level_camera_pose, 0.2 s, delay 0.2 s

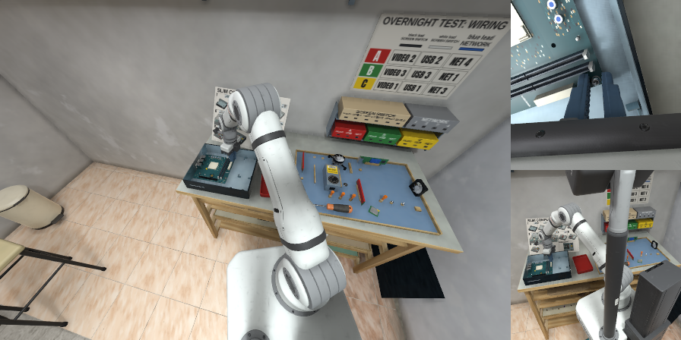R -120 657 637, 0 100 -1, 48 1 88, 13. Base. Camera 1536, 0 76 64, 100 0 0
R470664409500600499548501588013 B500500500

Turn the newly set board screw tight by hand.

R470662409501600499548500588000
